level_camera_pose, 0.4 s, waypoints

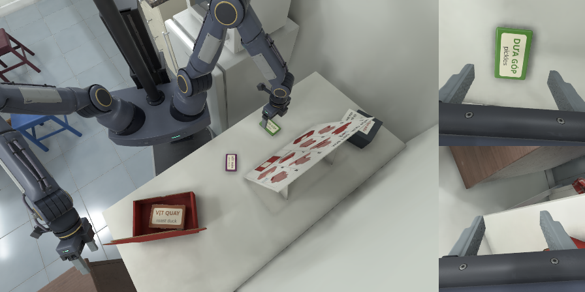R -455 749 -38, 12 78 -61, -24 62 75, 70. L 182 841 506, 1 100 0, 76 0 65, 94. Base. Camera 920, -6 91 41, 100 6 0
R386687240512578439476562575070 L546710377501600500576500565094 B500500500

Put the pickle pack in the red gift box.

L546726377
